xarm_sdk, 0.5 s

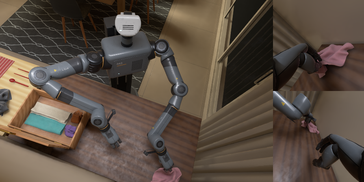R 502 -199 998, -2 11 -99, 96 26 1, 34, tips 16 22 123, 26 72 124, 6 72 124, -15 72 121. L 750 53 892, 22 7 -97, -93 -29 -23, 0, tips 18 -43 121, 25 -60 125, 6 -59 124, -13 -53 121. Base. Camera 721 -223 2074, -41 21 -89, 31 95 8
right.set_servo_cartesian([502.4, -199.0, 997.8, 179.6, -6.6, 105.3])
right.set_gripper_position(298)
right.move_thumb(16.5, 21.6, 123.4)
right.move_index(25.8, 71.9, 124.4)
right.move_middle(5.6, 71.6, 124.4)
right.move_ring(-14.8, 71.9, 121.3)
left.set_servo_cartesian([750.2, 52.5, 892.3, -166.9, 0.1, -72.5])
left.set_gripper_position(0)
left.move_thumb(17.8, -42.9, 121.0)
left.move_index(24.7, -60.1, 125.0)
left.move_middle(5.6, -58.6, 123.9)
left.move_ring(-13.1, -53.1, 121.4)
base.move(0.0, 0.0, 0.0)

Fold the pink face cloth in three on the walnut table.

right.set_servo_cartesian([503.5, -204.2, 1000.1, 180.0, -13.2, 101.1])
right.set_gripper_position(296)
right.move_thumb(16.6, 21.4, 123.4)
right.move_index(26.2, 72.0, 124.4)
right.move_middle(5.6, 71.7, 124.4)
right.move_ring(-15.3, 72.0, 121.3)
left.set_servo_cartesian([730.6, 50.5, 955.1, -166.2, -0.1, -73.5])
left.move_thumb(20.9, -65.2, 109.7)
left.move_index(22.7, -40.5, 116.6)
left.move_middle(5.6, -50.7, 120.4)
left.move_ring(-13.2, -53.3, 121.4)
